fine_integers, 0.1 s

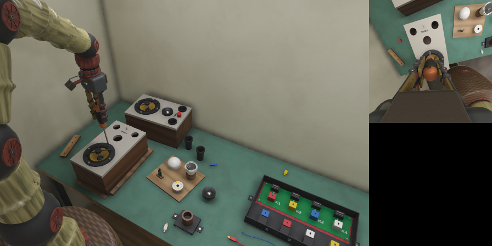R 438 263 297, -2 -1 -100, -11 -99 1, 31. Base. Camera -30 -477 954, 61 45 -65, 59 -81 0
43757,26255,29670,31291,-1697,-383,3056,0,0,0

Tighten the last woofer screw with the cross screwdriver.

43718,26222,29396,29763,-9876,-361,67,0,-4,0
